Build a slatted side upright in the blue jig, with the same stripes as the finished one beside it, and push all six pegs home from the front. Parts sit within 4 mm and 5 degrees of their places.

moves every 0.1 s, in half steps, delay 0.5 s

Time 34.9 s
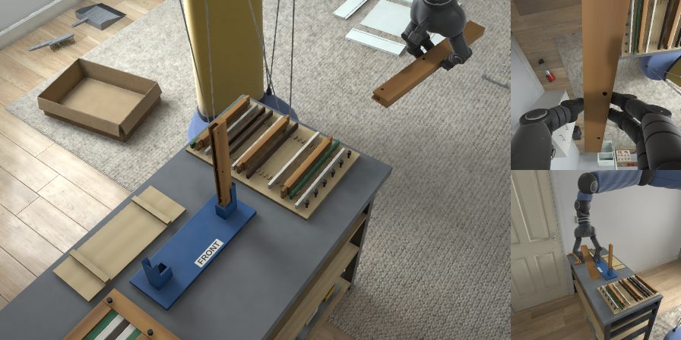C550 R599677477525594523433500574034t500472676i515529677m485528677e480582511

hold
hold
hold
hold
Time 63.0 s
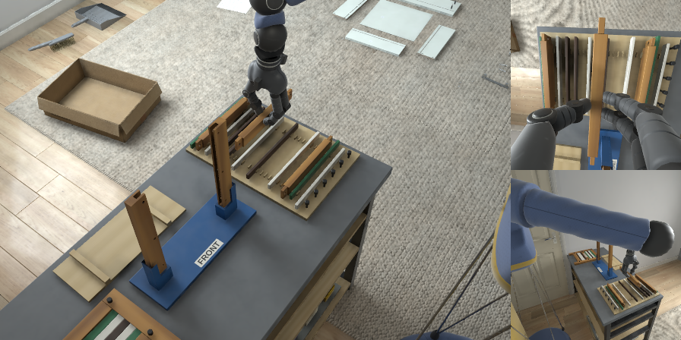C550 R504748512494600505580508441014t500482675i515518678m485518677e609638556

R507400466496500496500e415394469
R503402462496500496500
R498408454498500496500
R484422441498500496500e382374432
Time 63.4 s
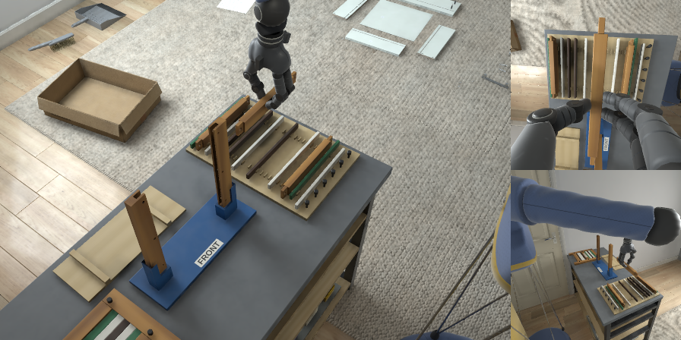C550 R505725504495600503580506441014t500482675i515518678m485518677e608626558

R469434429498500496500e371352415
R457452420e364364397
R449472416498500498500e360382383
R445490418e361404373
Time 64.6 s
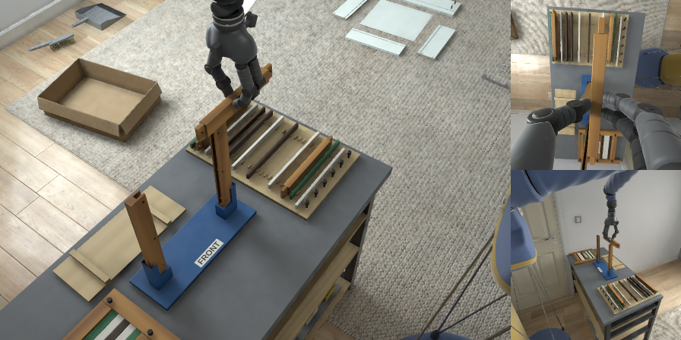C550 R486689461501600501580500440014t500482675i515518678m485518677e572568532

R479512471e430516403
R492506490e443514420
Re451508428
R502500506
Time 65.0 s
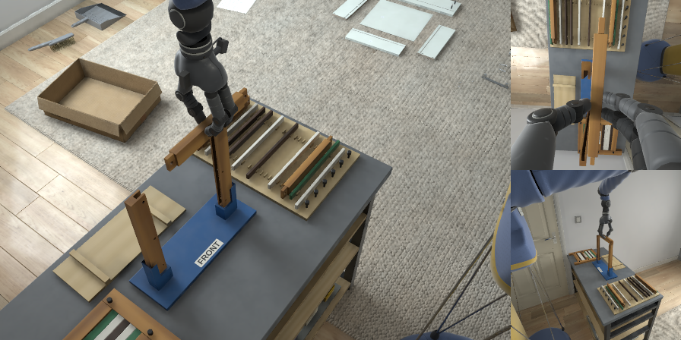C550 R472691442501600500580500440014t500482675i515518678m485518677e556570517

hold
hold
hold
hold
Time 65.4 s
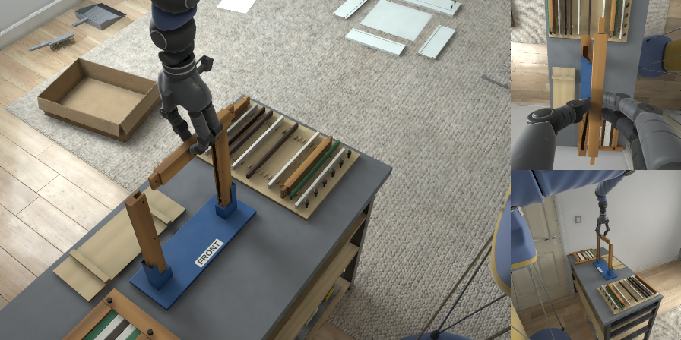C550 R466693434500600500580500440014t500482675i515518678m485518677e550572510

R504500506
hold
hold
hold
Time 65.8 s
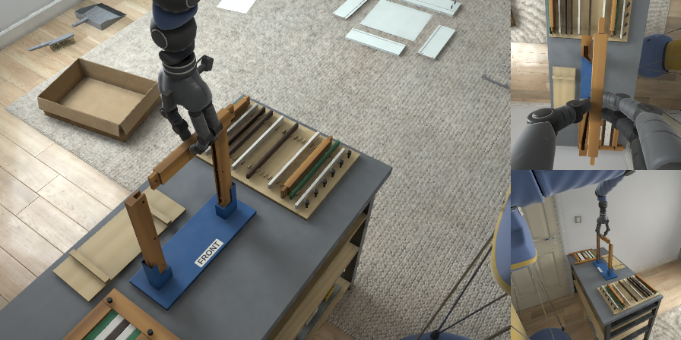C550 R466693434500600500580500440014t500482675i515518678m485518677e550572510

hold
hold
hold
hold
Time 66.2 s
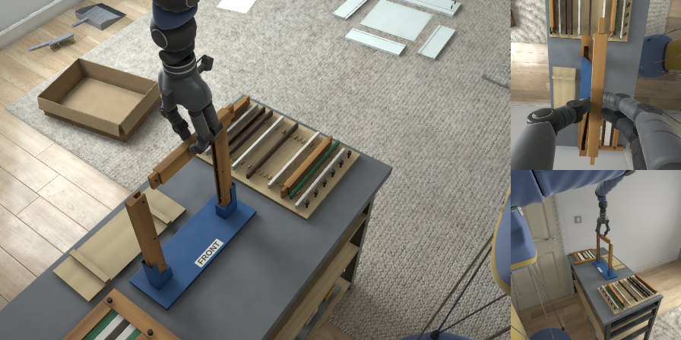C550 R466693435500600500580500440014t500482675i515518678m485518677e551572511

R484502499504500500500
R464504497506500500500
R460506493506500500500
R468506495506500500500
R484506499
R498506506
R504506506502498502500
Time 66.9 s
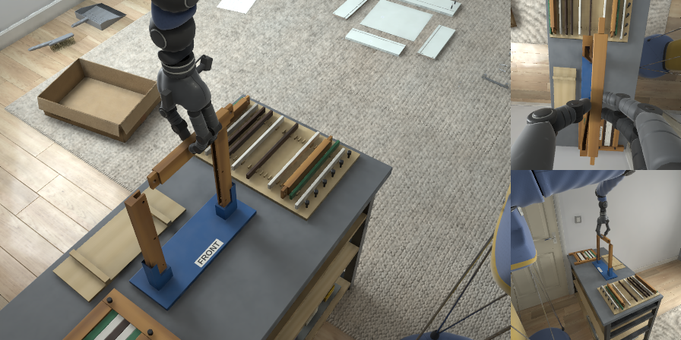C550 R465693435500600501580501440014t500482675i515518678m485518677e549572509

R504506504
R504512502
R502518502
R500516500
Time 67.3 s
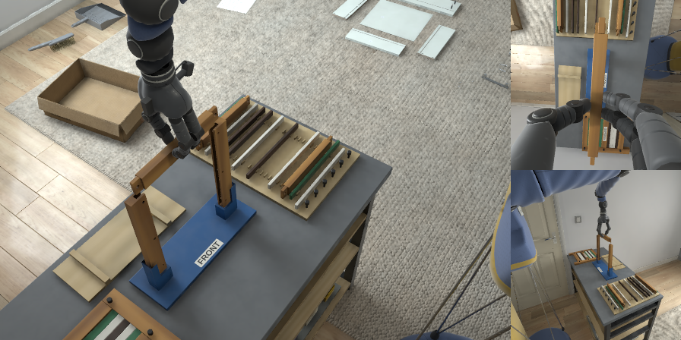C550 R457694433501600505580502440014t500482675i515518678m485518677e544573501

R500510498498500502500
R504510502496500504500
R506512506494500504500
R506516508
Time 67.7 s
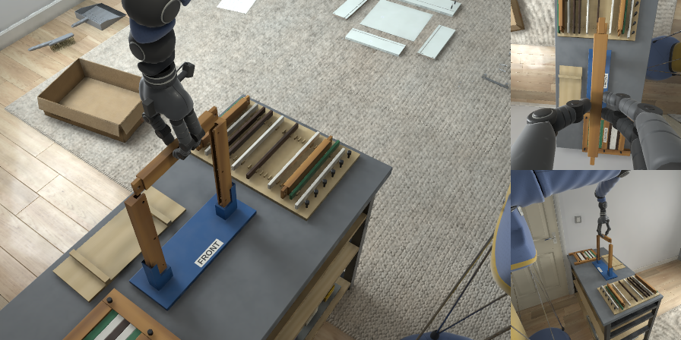C550 R458696434500600506581504441014t500482675i515518678m485518677e544573501

R504518508498500502500
R502514504t500519491i500481492m500481492
hold
hold
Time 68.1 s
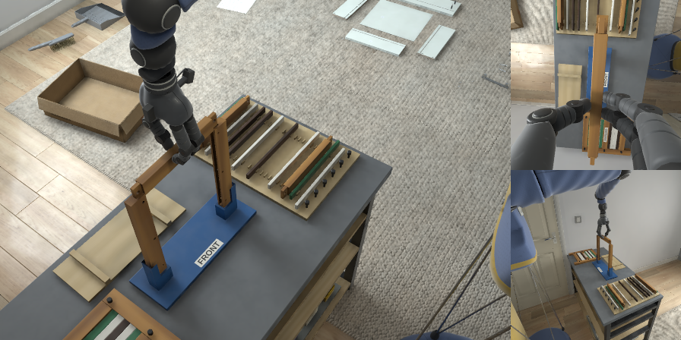C550 R457699433498600504581504441014t500482675i515518678m485518677e544575502

hold
hold
hold
hold
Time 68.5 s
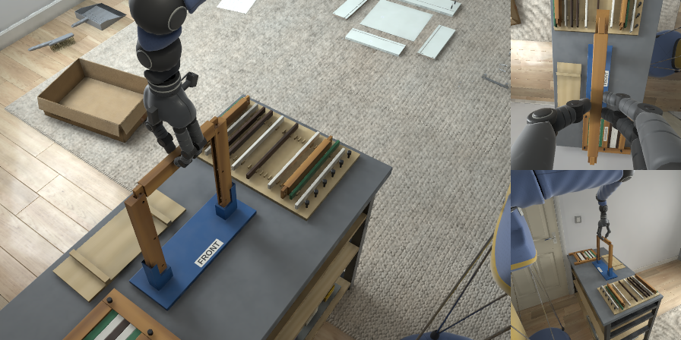C550 R457702433497600502581504441014t500482675i515518678m485518677e545578504

R504502504
hold
R504500504
hold
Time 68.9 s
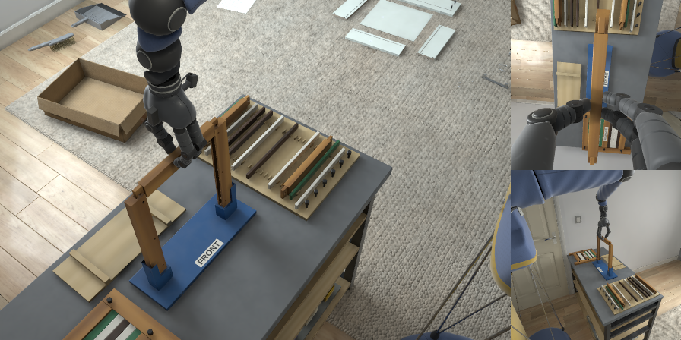C550 R457702433497600502581504441014t500482675i515518677m485518677e545578504

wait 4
R502522504e453514422
R502544504
R504568502
R504584504
R504596504
R502602502
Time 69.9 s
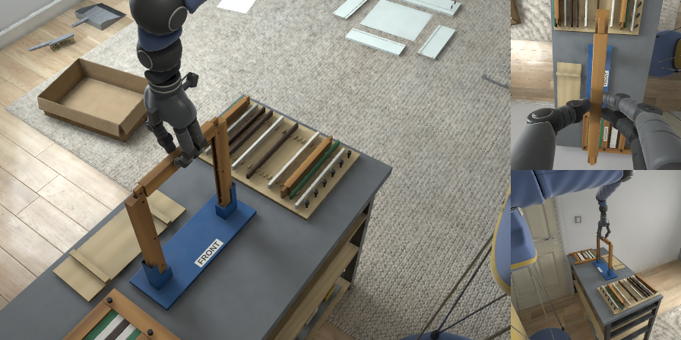C550 R457702433497600502581504441014t500482675i515518677m485518677e545578504

R504608502e451578418
R504606504e453574416
R506604504e455578416
R506606502e461582416
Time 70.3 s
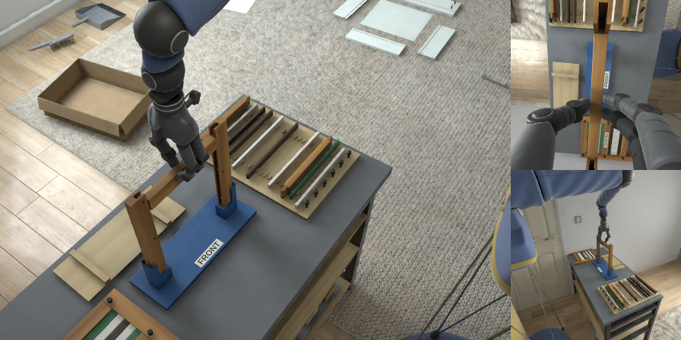C550 R458716433498600502581503441014t500482675i515518677m485518677e543586503

R504600504e465578417
R504592504
R504572504
R506554504
